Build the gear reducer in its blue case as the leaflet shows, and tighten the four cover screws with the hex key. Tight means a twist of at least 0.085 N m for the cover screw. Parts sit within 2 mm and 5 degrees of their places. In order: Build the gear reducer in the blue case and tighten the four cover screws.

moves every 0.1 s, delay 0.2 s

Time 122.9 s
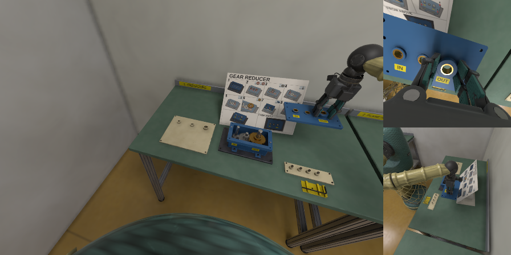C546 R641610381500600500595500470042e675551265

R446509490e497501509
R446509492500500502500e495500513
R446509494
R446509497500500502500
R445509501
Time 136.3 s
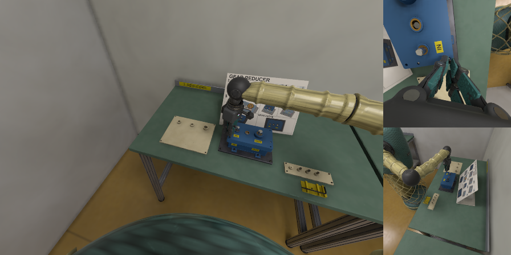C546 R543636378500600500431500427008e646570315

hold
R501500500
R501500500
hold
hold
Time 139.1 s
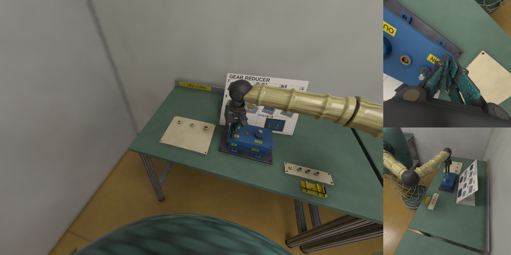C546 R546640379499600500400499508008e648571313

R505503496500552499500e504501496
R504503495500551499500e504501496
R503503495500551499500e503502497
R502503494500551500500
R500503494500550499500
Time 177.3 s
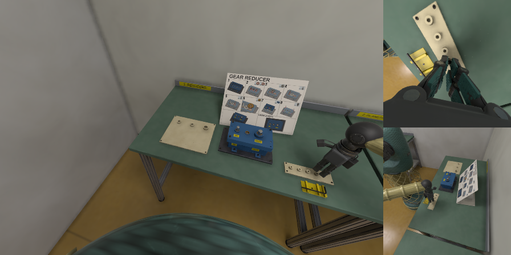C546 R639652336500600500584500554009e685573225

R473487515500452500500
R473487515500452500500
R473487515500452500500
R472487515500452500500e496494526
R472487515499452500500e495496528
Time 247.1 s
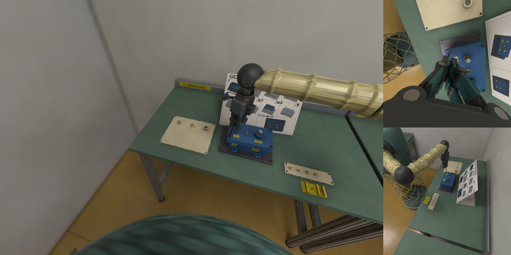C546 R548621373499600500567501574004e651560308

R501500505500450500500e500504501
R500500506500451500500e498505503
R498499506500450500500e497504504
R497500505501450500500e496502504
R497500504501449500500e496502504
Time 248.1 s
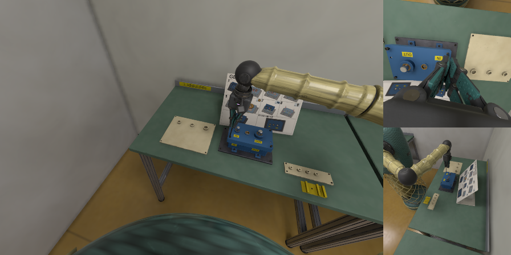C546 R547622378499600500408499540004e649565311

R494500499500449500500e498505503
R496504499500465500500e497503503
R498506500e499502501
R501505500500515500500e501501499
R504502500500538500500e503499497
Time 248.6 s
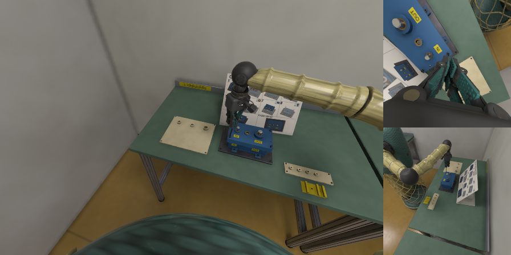C546 R544623378499600500407499462004e647567313

R505501500500549501500e505499495
R505500499500552500500e504499496
R505500498500552500500e502497497
R504500497499552500500e505497495
R504500496499552500500e504499496
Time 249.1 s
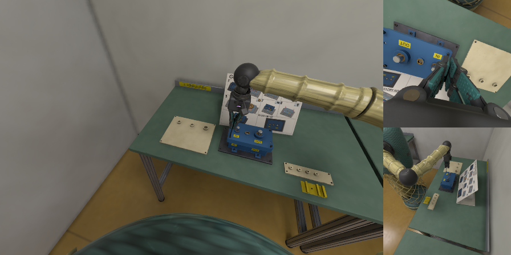C546 R547623378499600501407499536004e648567312

R503500495500552500500
R502500494500551500500
R501500494499551500500e504498496
R500500494499550501500
R499500494499550501500
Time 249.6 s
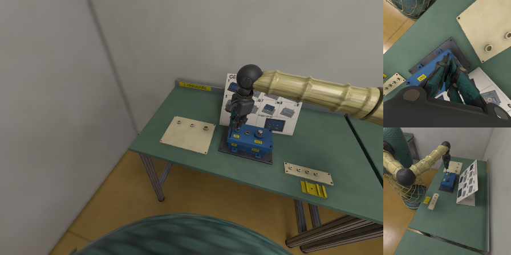C546 R549624376500600501476499597004e651565310

R497500494499549500500e501498499
R496500495499549500500
R496500495499549500500
R495500496499550501500e500496500
R494500496500550501500e500498500
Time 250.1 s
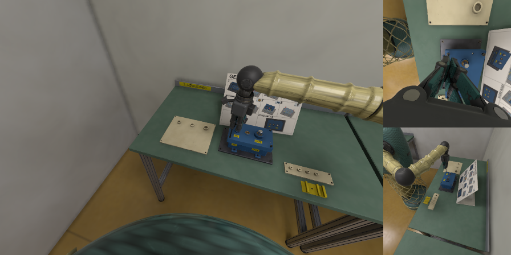C546 R548624373500600500564500577004e651563309

R494500498499550500500e497497503
R494499499499550501500e498497502
R493499500499550501500e497497503
R493500500500549500500e497495503
R494500501500550500500e495494504
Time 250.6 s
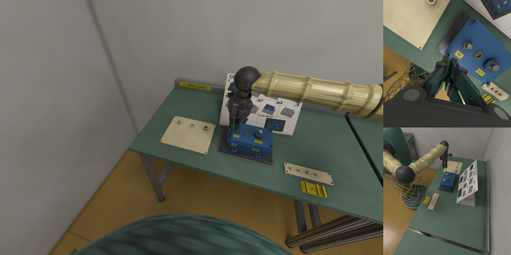C546 R546624372499600500600501495004e650561309

R494499503500551501500e495496504
R495499504499552501500e497497503
R496499504500552501500e496496503
R497499504500552501500e498495501
R498499505500552500500e497495502
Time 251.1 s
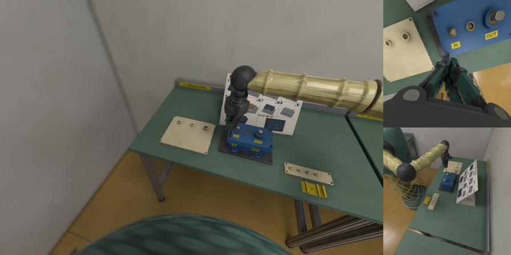C546 R543624373499600500554500416004e647558312

R499499505500551500500e497495502
R499499504500536500500
R499499502500516501500
R499499500
hold
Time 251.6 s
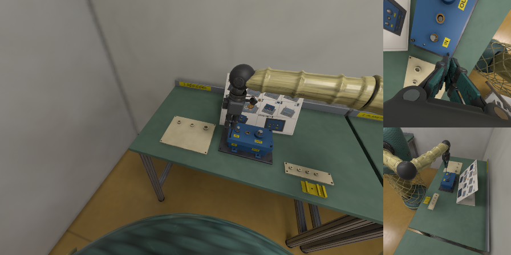C546 R542624376500600500477500403004e646555313

hold
R499497500500501500500
R499494500500502500500
R499493498500487501500
R499496495500465501500e503505498
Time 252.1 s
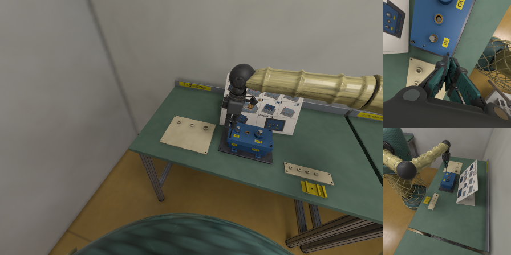C546 R542623376500600500474500404004e646555313

R500499494500451500500e504508498
R502500495500448500500e503506498
R502500495500448500500e504505497
R502499495500448500500e504505497
R503500495500448500500e504506497
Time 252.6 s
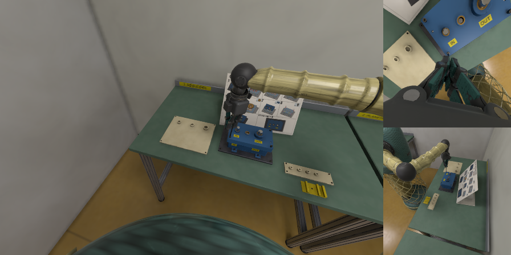C546 R543622374499600500544500410004e647557312

R505500497500448500500e505506496
R505500498500449500500e505505496
R505500499500450500500e505505496
R505500500501450500500e503505497
R505499501501450500500e503504497
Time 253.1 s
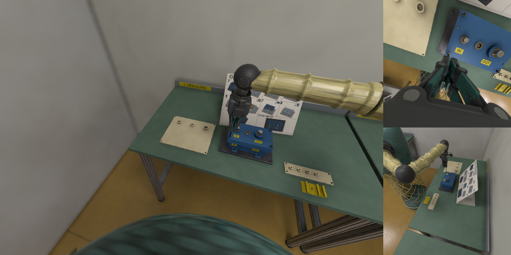C546 R545622372499600500599501485004e649560310

R505499502500451500500e504505497
R505500503500451500500e501504499
R504501503500450500500e500504500
R503500504500449500500e501506500
R502499505500450500500e500505501
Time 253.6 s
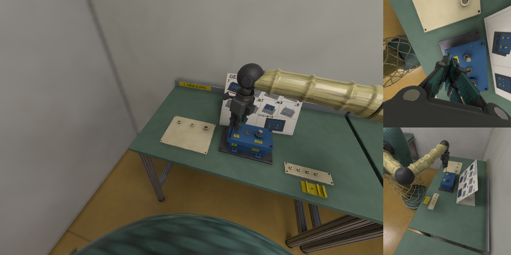C546 R548622373499600500571501570004e651562309

R501500505501450500500e498503502
R500500505501450500500e498502502
R499500505500450500500e498505503
R498500506500450500500e497506504
R497500505500449500500e495502505
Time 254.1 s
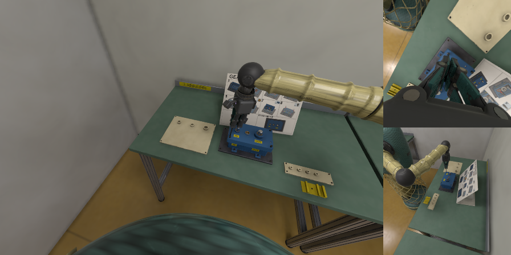C546 R549622376499600500485500599004e651564309

R496499504501449499500e495501505
R495499504501448500500e497503504
R494500503500448500500e496505505
R494500502500448500500e495502505
R494501501500448500500e496502504
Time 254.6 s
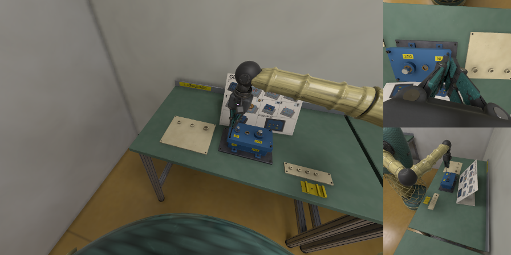C546 R547622378499600500411499545004e649567311

R494500500500447500500e498504503
R495502499500459500500e499505502
R497506499500480500500
R500506500500507500500
R503503500500532500500
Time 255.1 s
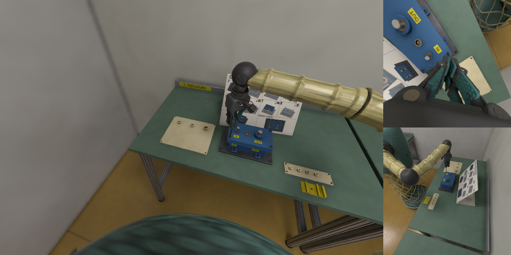C546 R544623378499600500407499462004e647568313

R505503500500547500500e504500496
R506503499500552500500e505501495
R506503498500553500500e505500495
R505503497499553500500e504499496
R505503496499553500500e502497497
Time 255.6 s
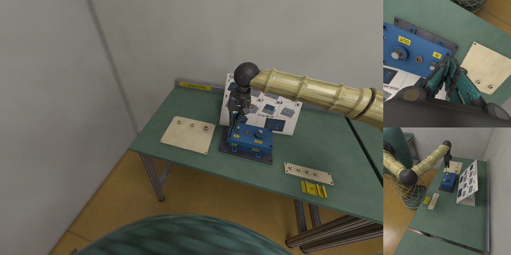C546 R546623378498600501404498529004e648568312

R504503495499554500500e503497496
R503503494499554500500e502498497
R502503494499552499500e502499498
R501503494499551499500e502498498
R500503494499551500500e500497499
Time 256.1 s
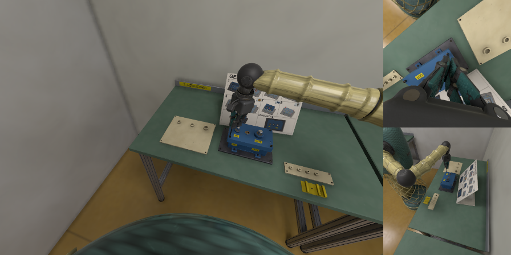C546 R549623376499600501470499595004e651566310

R499503494499551500500e502497498
R497503494499551500500e500498500
R496503494498551500500e499498501
R495503495498550500500e498498502
R495503496499550501500e499498501
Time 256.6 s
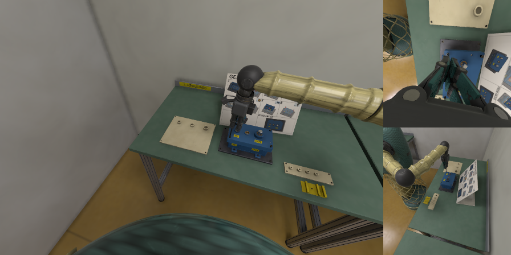C546 R548623373499600501559499581004e651564309

R494502497500551501500e499498501
R494502498500551501500e496496503
R493502500499551501500e497497503
R493502501499551501500e496498504
R494502501499551501500e496499504
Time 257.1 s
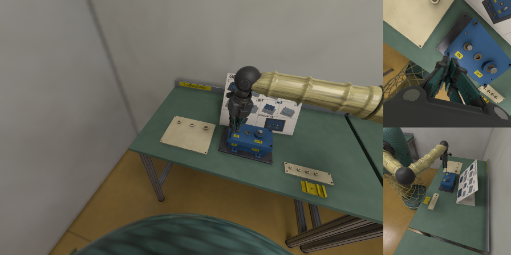C546 R546623372500600501600500502004e650562310

R494502502500551501500e497497503
R495502503500553501500e495496504
R496502504500553501500e496497503
R496502505500553501500e495497504
R497502505500553501500e496496503
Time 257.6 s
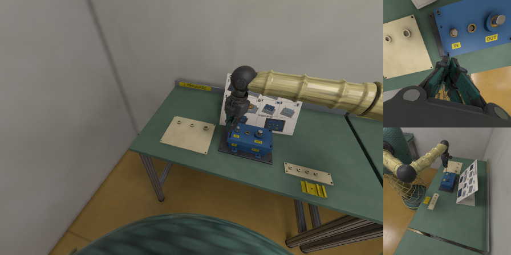C546 R543623373500600501559501420004e648560312

R498502506500553501500e496497503
R499502505500543501500e499499501
R500502502500523501500
hold
hold
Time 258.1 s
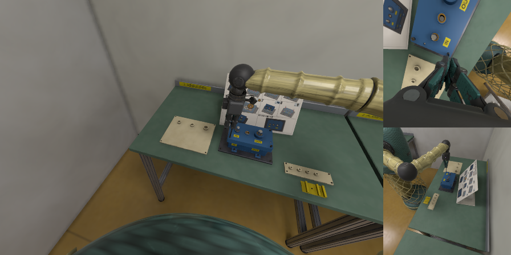C546 R542624376500600500478500402004e646558313

R499497500
R499493500499498501500
R500491501500484500500
R501492501500467500500
R500495501500456500500e501505500
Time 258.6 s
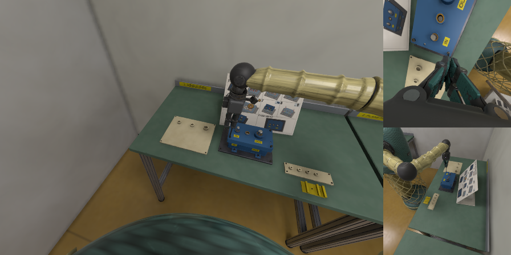C546 R542622376499600500481500402004e646557313

R500499501500451500500e500507501
R500501501500450500500
R500500501500449500500e500506501
R500499500500449500500
R501500500500449500500e501506500
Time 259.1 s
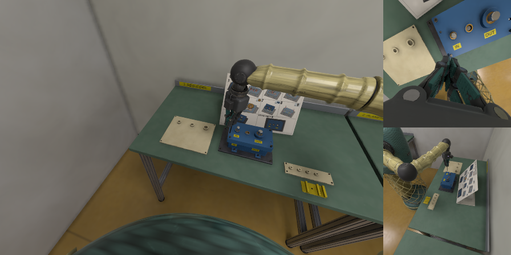C546 R543620377499600500561501421004e646558313

R501500501500449500500
R500500501500449500500e500506501
R499500501501449500500
R500500501501449500500e501506500
R501500501500449500500
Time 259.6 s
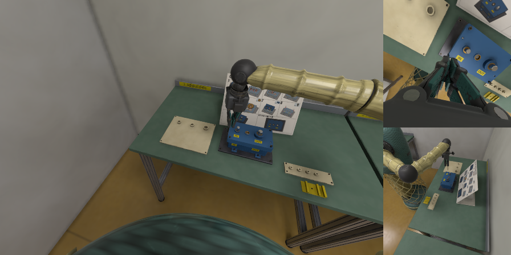C546 R543620377499600500600501504004e646561313

R501500501500449500500e499504501
R500500501500449500500
R500500501500449500500e501506500
R500499501500449500500
R500500501500449500500e501505500
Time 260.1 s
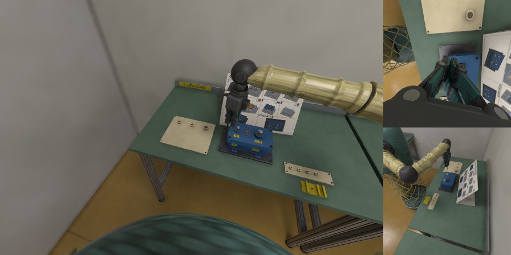C546 R543620378499600500554500584004e647563313

R500500501500448500500
R500500501500448500500e499504501
R500500501500449500500
R500500500500449500500e499504501
R500499500500449500500
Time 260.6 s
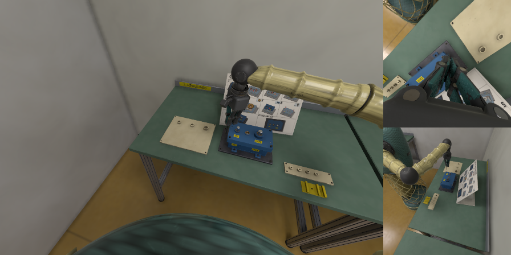C546 R544620378499600500462500593004e647565314

R500500500500449500500e501506500
R500500501501449500500
R500501501501449500500
R501502501500451500500e499505501
R501502502500453500500
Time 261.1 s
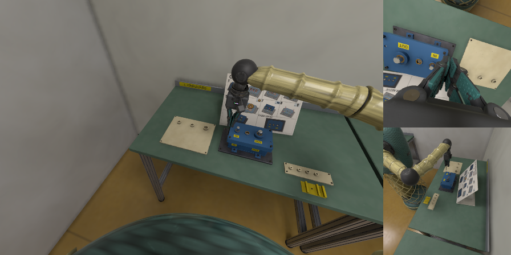C546 R544620379499600500403499523004e647568314

R500502502500469500500
R500500500500487500500
hold
hold
R500501499500498499500
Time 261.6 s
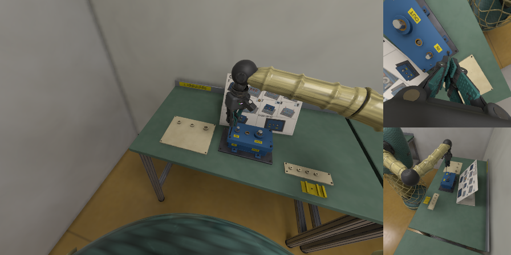C546 R544621379499600500406499467004e647569314

R500502497500496499500
R499502497500495499500
R499502499500495500500
R499503500
R500504500
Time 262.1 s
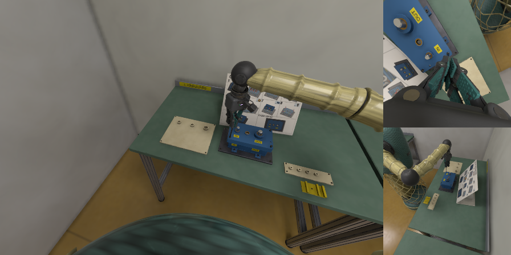C546 R544622378500600500408500462004e647569314

R500505500
R500505500
hold
R499502500500500500500
hold
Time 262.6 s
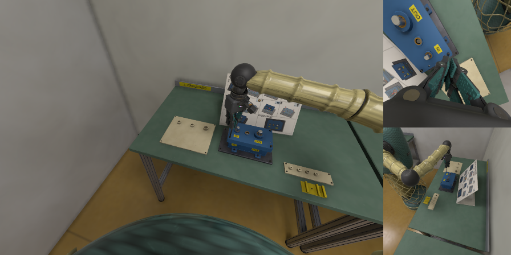C546 R544624378500600500408500460004e647570314

hold
R500501500500502500500
R501501500500507501500e501506499
R503501500500525501500
R504501500500543500500
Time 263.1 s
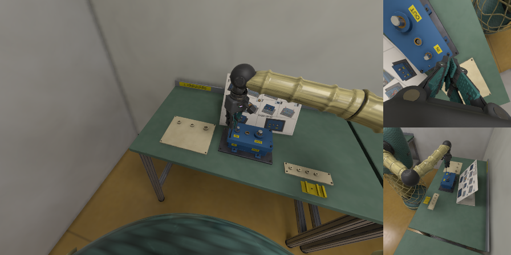C546 R544624378500600500407500462004e647570314

R505501500500550500500e504499496
R505501499500551500500e504501496
R505501497500552500500e505500495
R504501496500552500500e504499496
R503501496500552500500e504500496
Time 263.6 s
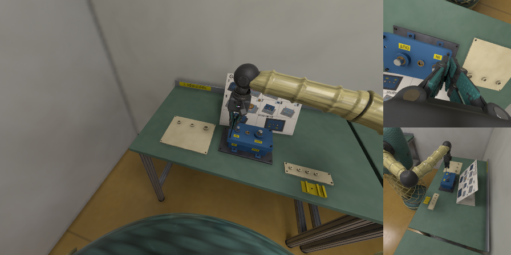C546 R547624378499600501409499541004e649571312

R503501495499551500500e504498496
R502501495499550500500e504498496
R501501494500550500500e501498498
R499501494500550500500e503498497
R498501494500549500500e501499499
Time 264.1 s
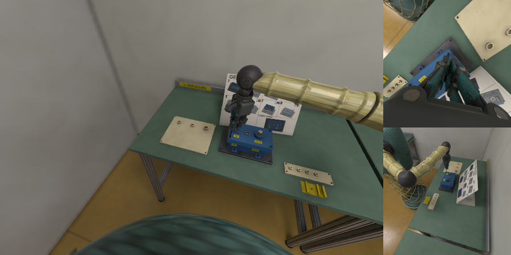C546 R549624376500600501481499598004e651569310

R497501495499549500500e500497500
R497501495499550501500e501498499
R496501495500550501500e501499499
R495501496500549500500e499497501
R494501497499550500500e497498503
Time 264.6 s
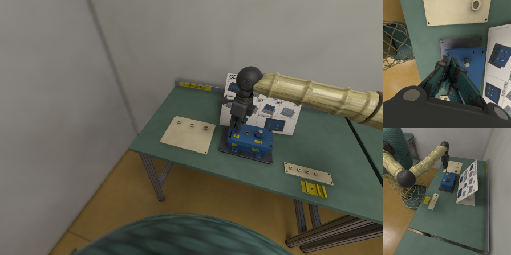C546 R548625373500600501568500574004e651568309

R494501498499550500500e496499504
R494501499500550500500e496498504
R494501500500549501500e497498503
R494501501500549501500e497498503
R494501503500551501500e496498504
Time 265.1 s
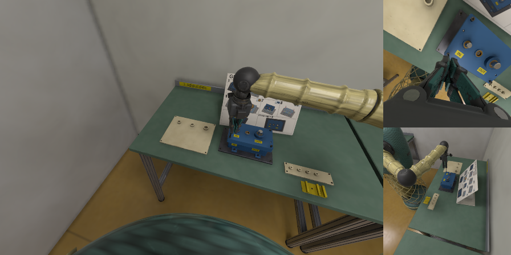C546 R545624372500600501599500489004e650566310

R494501503500552500500e495497505
R495501504500552501500e497497503
R497501505500551501500e498498502
R498501505500551501500e498498502
R498501506500552500500e497497503
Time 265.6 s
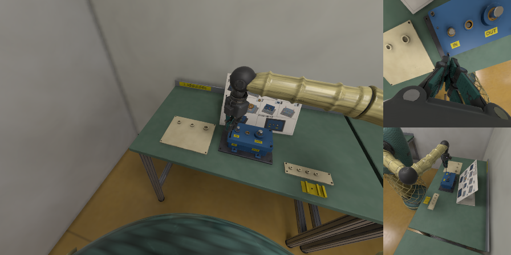C546 R543624374500600501549500413004e648564312

R499501505500549500500e496496503
R499501503500531500500e499499501
R500501501
R500500500500499500500
hold
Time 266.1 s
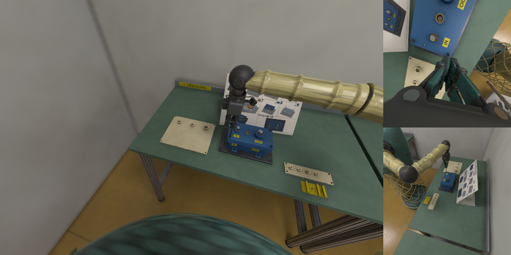C546 R542624376500600500476500403004e646563314

hold
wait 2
R500500500500502500500
R500499500500503500500
R500498500500504500500
R500495501500505500500
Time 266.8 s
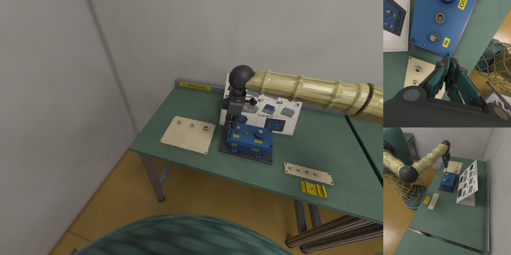C546 R542624376500600500477500403004e647563314

R500485502500504499500
R500474503500499499500
R502470507501481499500
R503477509501463499500e497494502
R503496510500454499500e498507503
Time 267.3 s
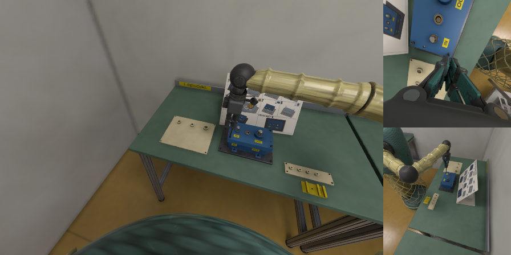C546 R543622376499600499474499404004e646561313

R504502510499452500500e499507502
R503501507499451500500e500505501
R501499505500451500500e500505501
R501499507501451500500e500505501
R503500509500451500500e500505501
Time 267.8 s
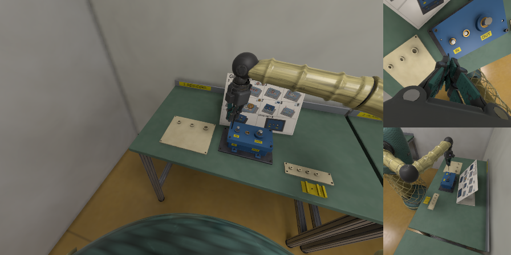C546 R545616381500600500552500414004e645561314

R504501509500451500500e497505503
R503501509500451500500e497505503
R503500509500451500500e497504503
R503500509500451500500e497504503
R504501509500451500500e497504503
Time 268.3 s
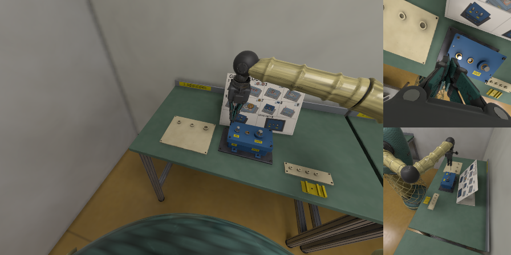C546 R546616386500600500599500489004e645564315

R504501509500451500500e497504503
R504500509500451500500e497503503
R503500509500451500500e497503503
R503500509500451500500e497503503
R504500510500451500500e497504503
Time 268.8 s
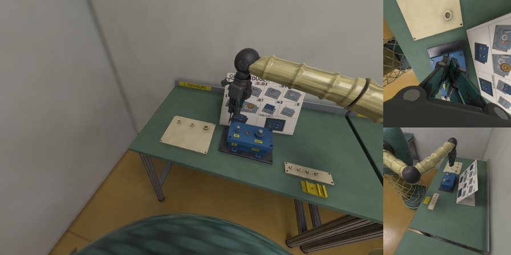C546 R548616391500600500569500572004e644565316

R504500510500451500500e497503503
R503501509501451500500e497503503
R503501508501451500500e498502502
R503501508500451500500e497503503
R503501508500451500500e497503503
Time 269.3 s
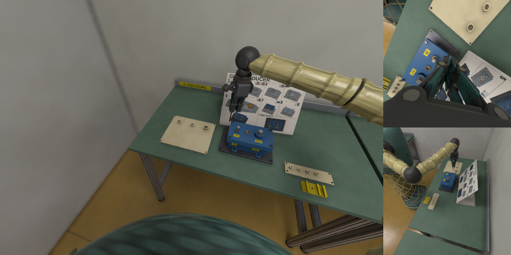C546 R550616396500600500486500599004e643567318

R502501507500451500500e498501502
R502501506500451500500e498502502
R502500506500451500500e498503502
R502501506500451500500e498503502
R503504508500461500500e498504502
